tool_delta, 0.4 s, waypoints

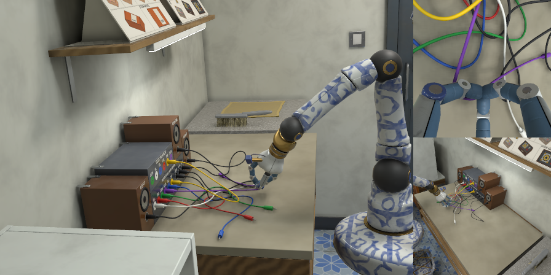R 114 649 1478, -44 84 32, 19 -27 94, 0, tips 0 -6 134, 5 3 135, -6 5 134. Base. Camera 687, -3 30 95, 100 8 0

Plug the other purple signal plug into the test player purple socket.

R494501517500500499502t500511492i486491487m514490487 B500500500
